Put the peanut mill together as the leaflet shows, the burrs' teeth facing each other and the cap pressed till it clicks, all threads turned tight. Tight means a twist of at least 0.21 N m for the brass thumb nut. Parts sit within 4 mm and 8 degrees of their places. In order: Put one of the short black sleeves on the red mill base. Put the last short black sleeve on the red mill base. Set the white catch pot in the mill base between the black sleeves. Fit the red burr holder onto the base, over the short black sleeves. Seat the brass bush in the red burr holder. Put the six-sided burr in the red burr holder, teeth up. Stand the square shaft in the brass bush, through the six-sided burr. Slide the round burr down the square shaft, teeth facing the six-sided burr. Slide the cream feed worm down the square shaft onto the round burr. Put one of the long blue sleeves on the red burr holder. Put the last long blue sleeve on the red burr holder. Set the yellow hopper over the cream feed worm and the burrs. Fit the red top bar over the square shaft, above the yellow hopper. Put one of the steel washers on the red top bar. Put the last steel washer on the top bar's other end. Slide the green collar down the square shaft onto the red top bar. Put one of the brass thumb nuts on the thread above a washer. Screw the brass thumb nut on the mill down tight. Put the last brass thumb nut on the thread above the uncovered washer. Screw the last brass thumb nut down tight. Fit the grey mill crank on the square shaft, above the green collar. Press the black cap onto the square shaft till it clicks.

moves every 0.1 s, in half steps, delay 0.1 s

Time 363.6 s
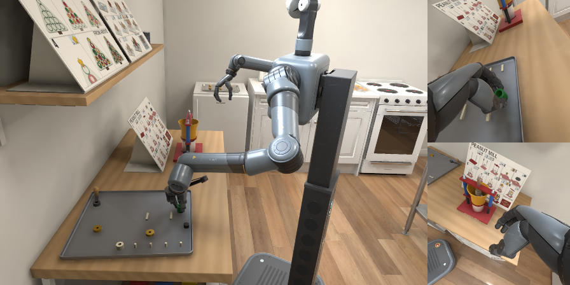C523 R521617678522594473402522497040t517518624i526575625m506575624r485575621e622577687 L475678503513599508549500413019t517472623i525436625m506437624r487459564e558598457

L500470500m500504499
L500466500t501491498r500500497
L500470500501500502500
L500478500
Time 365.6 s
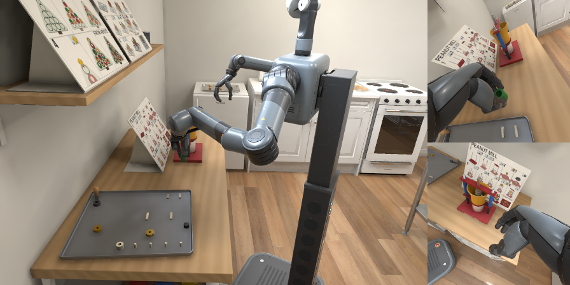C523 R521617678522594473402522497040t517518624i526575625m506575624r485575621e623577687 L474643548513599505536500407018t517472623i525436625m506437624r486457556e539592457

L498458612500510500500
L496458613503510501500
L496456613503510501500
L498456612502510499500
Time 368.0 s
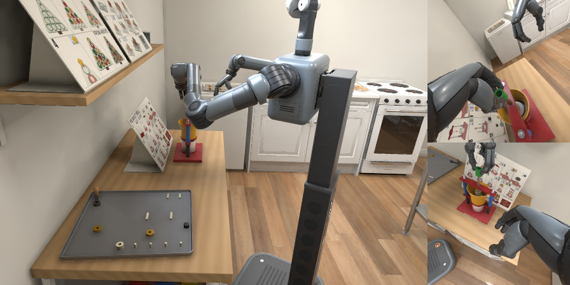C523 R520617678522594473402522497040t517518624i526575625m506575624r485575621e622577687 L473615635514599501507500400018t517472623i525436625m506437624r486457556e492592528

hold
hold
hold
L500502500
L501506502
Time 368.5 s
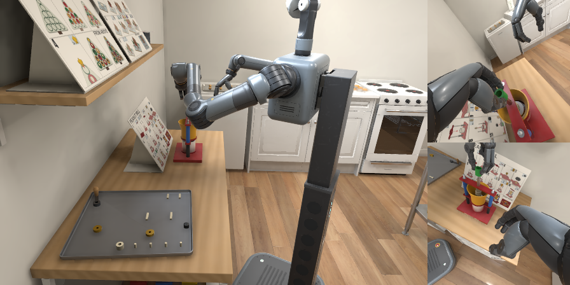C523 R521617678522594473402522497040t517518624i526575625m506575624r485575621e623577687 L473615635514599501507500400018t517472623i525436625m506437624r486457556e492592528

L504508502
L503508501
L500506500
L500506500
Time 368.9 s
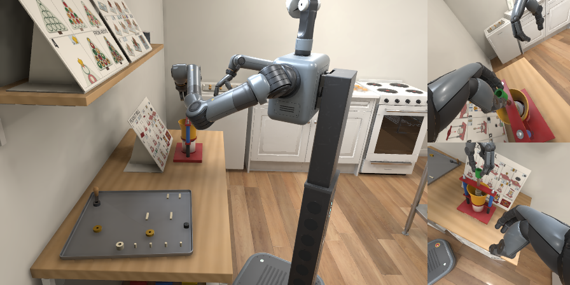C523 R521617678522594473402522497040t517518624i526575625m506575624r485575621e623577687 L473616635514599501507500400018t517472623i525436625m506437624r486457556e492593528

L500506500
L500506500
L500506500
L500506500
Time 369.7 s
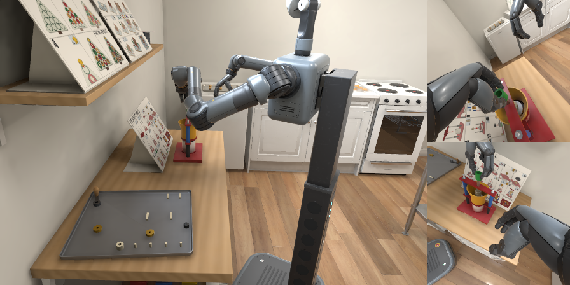C523 R521617678522594473402522497040t517518624i526575625m506575624r485575621e623577687 L474619635514599501507500400018t517472623i525436625m506437624r486457556e493594528

L499506498
hold
L500500500
hold
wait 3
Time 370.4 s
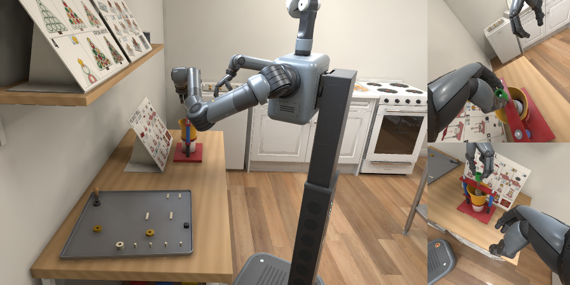C523 R521617678522594473402522497040t517518624i526575625m506575624r485575621e623577687 L473620635514599501507500400018t517472623i525436625m506437624r486457556e493594527

L501500502
hold
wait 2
L500508500
L499520498497500499500
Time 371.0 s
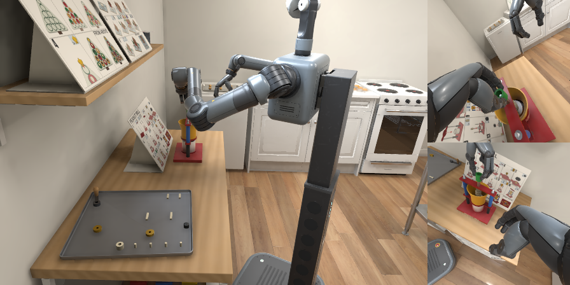C523 R521617678522594473402522497040t517518624i526575625m506575624r485575621e623577687 L473620635514599501507500400018t517472623i525436625m506437624r486457556e493594528

L501530497
L499532498
L499526498
L499514498
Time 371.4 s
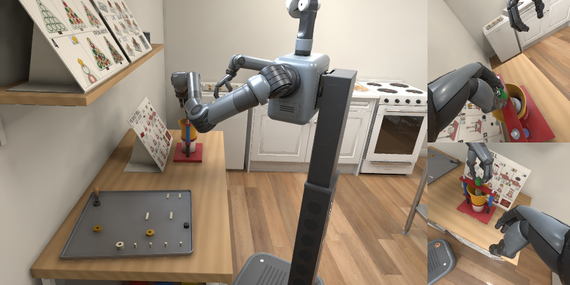C523 R521617678522594473402522497040t517518624i526575625m506575624r485575621e623577687 L473626635515599500507498400018t517472623i525436625m506437624r486457556e494596528

L502506499
hold
hold
hold
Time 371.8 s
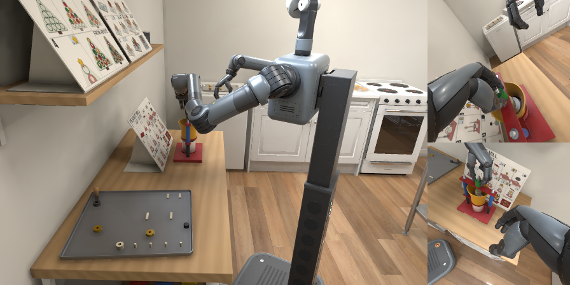C523 R521617678522594473402522497040t517518624i526575625m506575624r485575621e623577687 L473628635515599500507499400018t517472623i525436625m506437624r486457556e494596527

Lt501494498i500504499m500503499
Lt500499500i500501500m500501500
Lt500501500i500499500m500499500
Lt500501500i500498500m500498500
Lt500502500i500497500m500497500
Lt500502500i500497500m500497500
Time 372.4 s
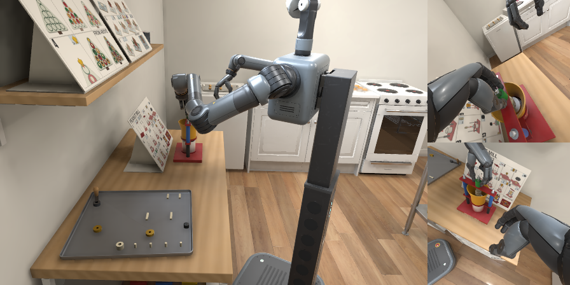C523 R521617678522594473402522497040t517518624i526575625m506575624r485575621e623577687 L473628635515599500507499400022t517474624i525435625m506436624r486457556e494596527

Lt500508500i501492500m500490500r500501504
Lt500507500i501492500r500501505
Lr500501505
Lm500497500r500501506
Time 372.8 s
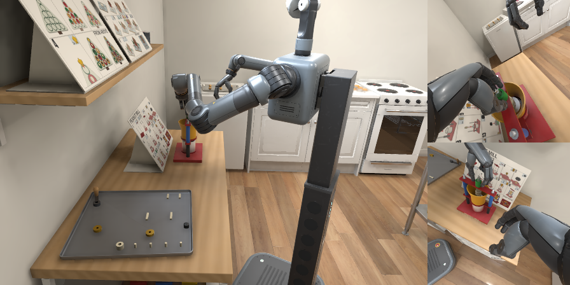C523 R521617678522594473402522497040t517518624i526575625m506575624r485575621e623577687 L473628635515599500507499400035t516480624i526428625m506428624r487458559e494596527

Lr500501505
Lr500501504
L500492500r500500502
L500476500
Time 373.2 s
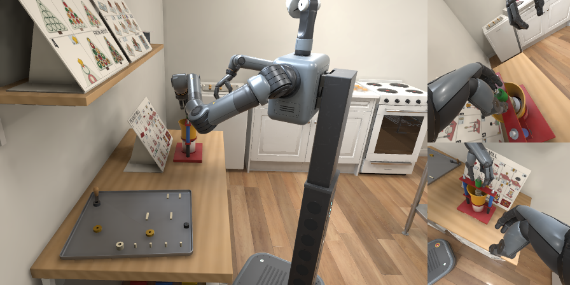C523 R521617678522594473402522497040t517518624i526575625m506575624r485575621e623577687 L473628635515599500507499400040t516482624i526425625m506425625r487460565e494596527

L499450491r500500501
L497422476500498500500
L493434446500494500500
L489486410498492501500
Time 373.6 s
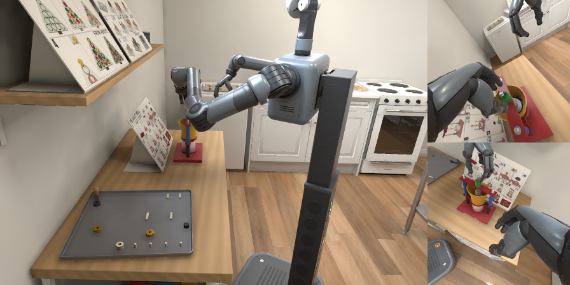C523 R521617679522594473402522497040t517518624i526575625m506575624r485575621e623577687 L473617633514599500508499400040t516482624i526425625m506425625r487460566e492593526

L487528388498490501500
L486540382499488503500
L486542382499488503500
L488542385498490501500
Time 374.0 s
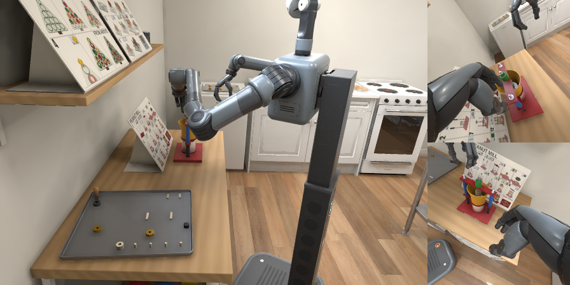C523 R520617678522594473402522497040t517518624i526575625m506575624r485575621e623577687 L470619611513599501516499401040t516482624i526425625m506425625r487460567e496596505

L487542388497490502500
L487542388497488502500
L487542388498488501500
L487542388498488501500e564490421
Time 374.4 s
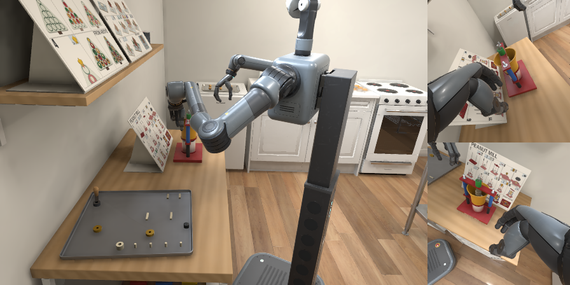C523 R521617678522594473402522497040t517518624i526575625m506575624r485575621e623577687 L467628585510599501525499403040t516482624i526425625m506425625r487460567e507596483

L486542386499488503500
L486542386498490504500
L487540388497490502500
L486540389498488501500
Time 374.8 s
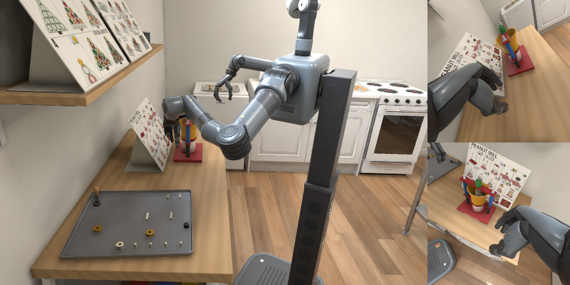C523 R521617678522594473402522497040t517518624i526575625m506575624r485575621e623577687 L463638557508600502534499406040t516482624i526425625m506425625r487460567e525591463

L486542389498488501500
L486542386498488504500
L487540388498488504500
L486542386498488501500
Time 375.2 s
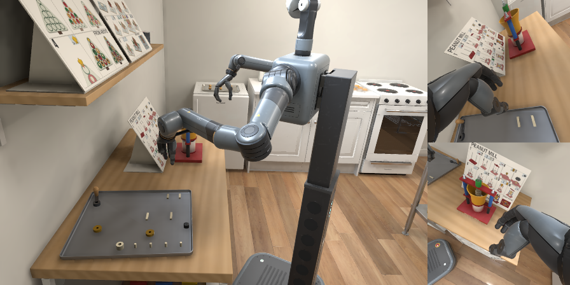C523 R521617678522594473402522497040t517518624i526575625m506575624r485575621e623577687 L461646535506600502542499409040t516482624i526425625m506425625r487460567e535589457

L486542389498488501500
L485542387498488504500
L486542386498488504500
L487540388498488501500
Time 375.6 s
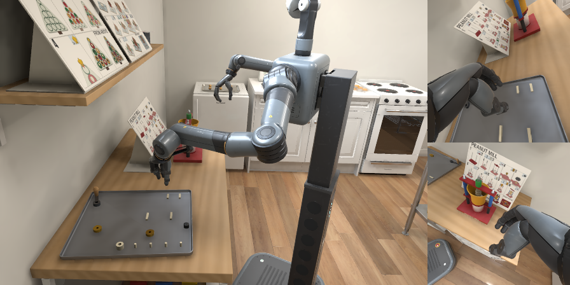C523 R521617678522594473402522497040t517518624i526575625m506575624r485575621e623577687 L457655510504600502550500414040t516482624i526425625m506425625r487460567e545588454

L486540386498488501500
L485540387498488504500
L488540392498490504500
L489536401498490501500
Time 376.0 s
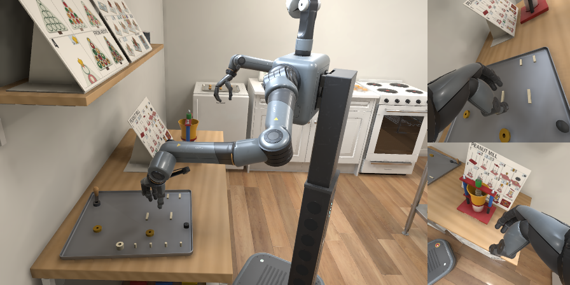C523 R521617678522594473402522497040t517518624i526575625m506575624r485575621e623577687 L454664485502600502558500419040t516482624i526425625m506425625r487460567e549591454

L491532424498492501500
L494530452498494501500
L499524475
L499510491
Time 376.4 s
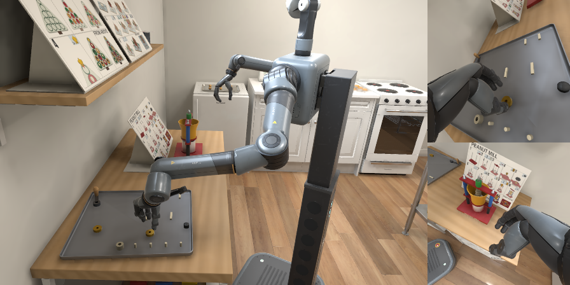C523 R520617678522594473402522497040t517518624i526575625m506575624r485575621e623577687 L452672468501600502563501422040t516482624i526425625m506425625r487460567e547594456

hold
hold
L500510500
L498522501498498501500
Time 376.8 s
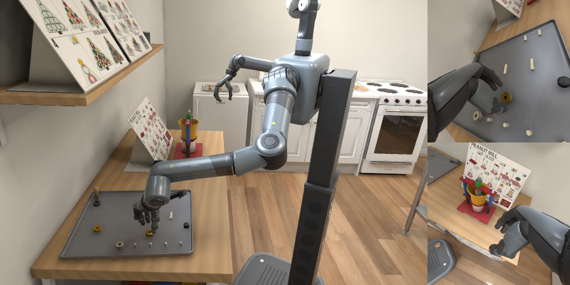C523 R521617678522594473402522497040t517518624i526575625m506575624r485575621e623577687 L452673467501600501563500422040t516482624i526425625m506425625r487460567e547595457

L499528503
L499526503
L500520500
L500514500501500502500
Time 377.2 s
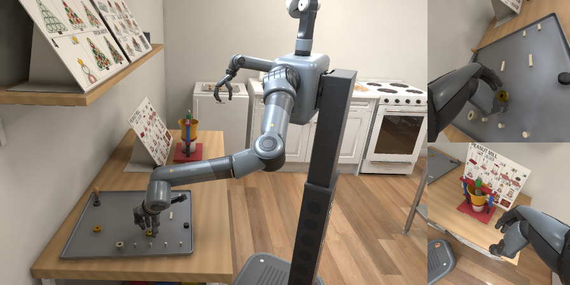C523 R520617678522594473402522497040t517518624i526575625m506575624r485575621e623577687 L452679467500600500564500423040t516482624i526425625m506425625r487460567e546598458

hold
hold
hold
Lt500495500i499505500m500505500
hold
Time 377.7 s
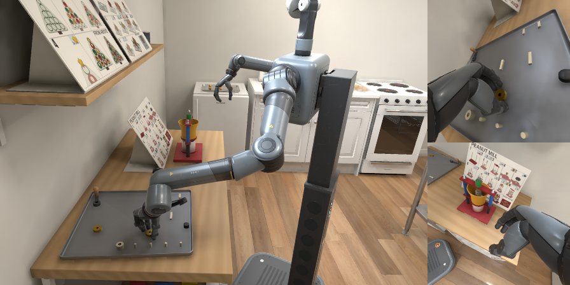C523 R521617678522594473402522497040t517518624i526575625m506575624r485575621e623577687 L452681467500600501564501423040t516482624i526425625m506425625r487460567e545599459

Lt500495500i499505500m500505500
Lt500496500i499506500m500505500
Lt500496500i499506500m500505500
Lt500496500i499506500m500505500
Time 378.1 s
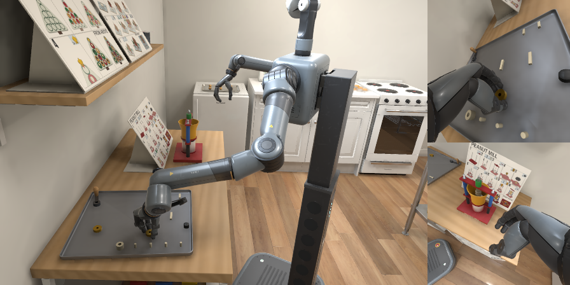C523 R521617678522594473402522497040t517518624i526575625m506575624r485575621e623577687 L452681467500600501564501423029t516477624i526431625m506431625r487460567e545599459

Lt500495500i499506500m500505500
Lt500501500i500501500m500505500
Lt501496499i500503499m500501499
Lt501489497i500506498m500503498r500500498
Lt501486497m500503498r500500497
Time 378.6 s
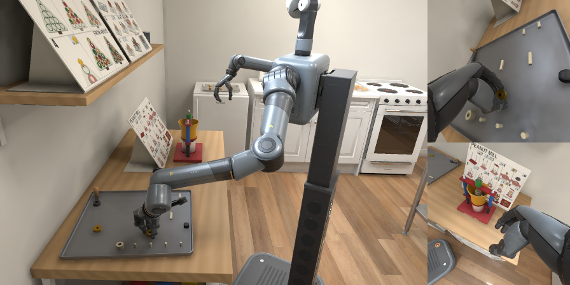C523 R521617678522594473402522497040t517518624i526575625m506575624r485575621e623577687 L452681467500600501563501423024t516476624i525435625m506436625r487460567e545599459

hold
L500498500i499507498m500505498r500500497
L500492500r500500497
L500484500
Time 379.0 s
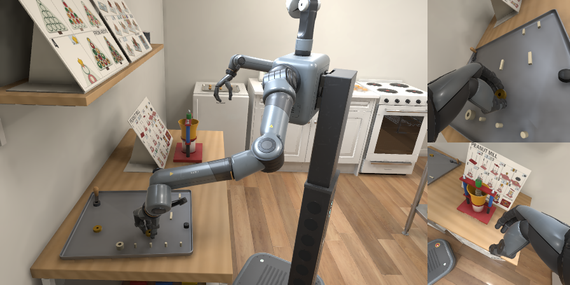C523 R521617678522594473402522497040t517518624i526575625m506575624r485575621e622577687 L452681467500600501564501423022t516474623i525436625m506436624r487460564e545599459

L500476500r500500497
L500474500
L500474500
L500482500499500498500t502488497r500499497
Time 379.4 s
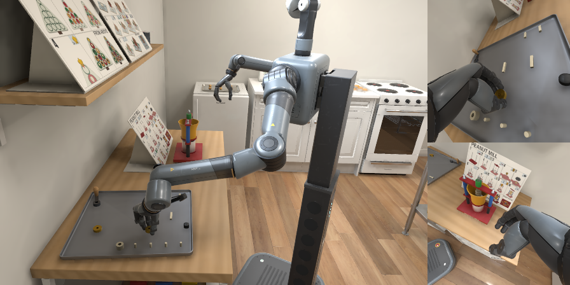C523 R521617678522594473402522497040t517518624i526575625m506575624r485575621e622577687 L452676467500600501564501423022t516474623i525436625m506436624r487460560e547596457

L500490500
hold
hold
L501486513500498500500r500498499e506488491
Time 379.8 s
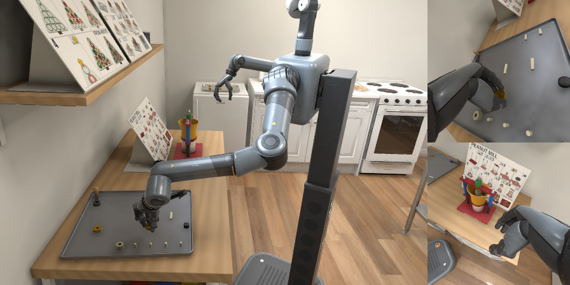C523 R520617678522594473402522497040t517518624i526575625m506575624r485575621e622577687 L452674467500600500564500423021t516474623i525436625m506436624r487459557e547595457

L504472533500496500500e517480485
L509464565500492500500e526478484
L511460594501488502500
L512460608501486502500
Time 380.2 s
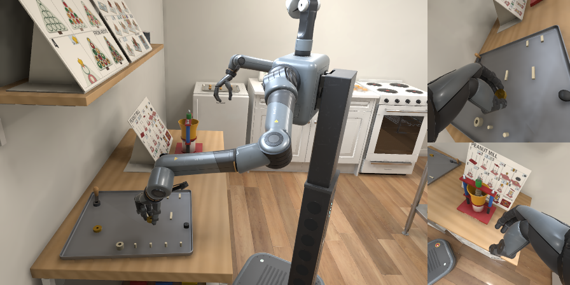C523 R520617678522594473402522497040t517518624i526575625m506575624r485575621e622577687 L453669474501600500566500425021t516474623i525436625m506436624r486457556e550592454

L513462612500486500500t502486497i499508498m500506498
L511462610500484500500t502485496i499509497
L510464609503484501500t502484496m500507498
L511462610503486501500i499510497
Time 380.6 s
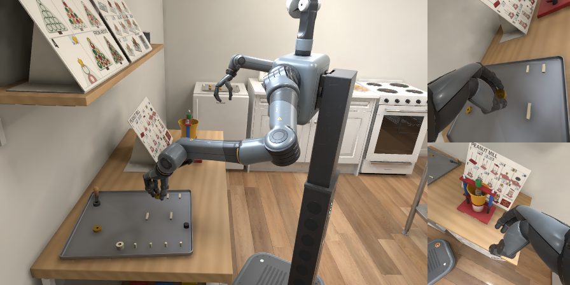C523 R521617678522594473402522497040t517518624i526575625m506575624r485575621e622577687 L455660498500600499574500433021t517473623i525436625m506436624r486457556e554590453

L511462610500486500500
L511462610500484500500
L511462610503484501500
L512460608503486501500
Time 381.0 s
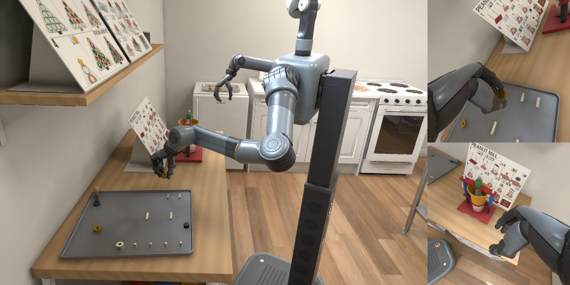C523 R521617678522594473402522497040t517518624i526575625m506575624r485575621e622577687 L458652523500600500581500442021t517474623i525436625m506436624r486457556e551598458

L512460608500486500500
L510462609500486500500e447550559
L510462609501486502500
L510462609501486502500
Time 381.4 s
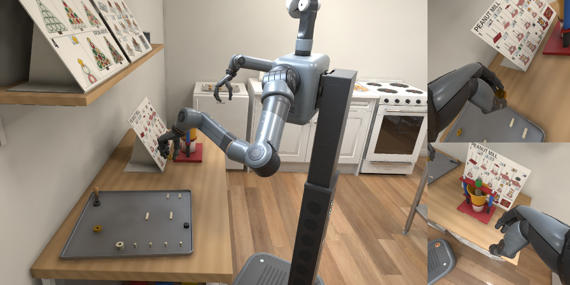C523 R521617678522594473402522497040t517518624i526575625m506575624r485575621e622577687 L460643547500600500587501451021t517474623i525436625m506436624r486457556e541609468

L511462610500486500500
L511462610502486499500
L510462609502486499500
L512462608500486500500
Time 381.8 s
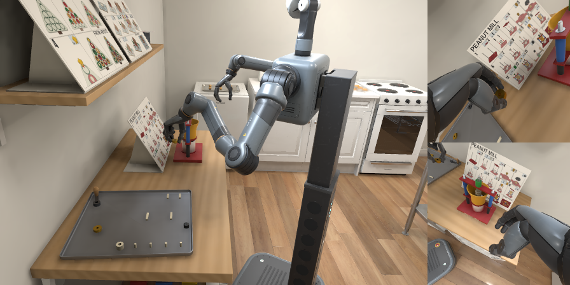C523 R521617678522594473402522497040t517518624i526575625m506575624r485575621e622577687 L463635571499600501592501461021t517474623i525436625m506436624r486457556e527616486

L513460609500486500500
L510460609500486500500
L511462610500486500500
L513462609503486501500
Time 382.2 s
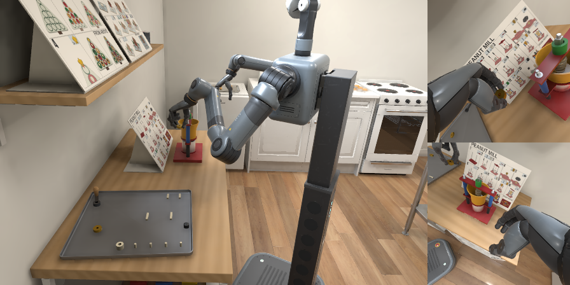C523 R521617678522594473402522497040t517518624i526575625m506575624r485575621e622577687 L465626595499600500596501472021t517474623i525436625m506436624r486457556e515618511

L512460608503486501500
L510460609500486500500e478460612
L512462608500486500500e480448609
L513462609501486502500e470430596
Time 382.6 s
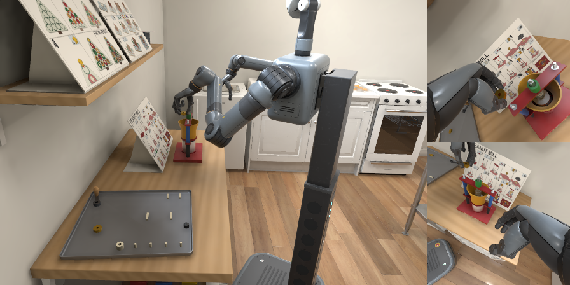C523 R521617678522594473402522497040t517518624i526575625m506575624r485575621e622577687 L468618620499600500599501483021t517474623i525436625m506436624r486457556e509612536

L513464609501486502500e461410585
L510470609503486501500e470402584
L511486601503486501500e487406578
L507526569502492499500e492438545
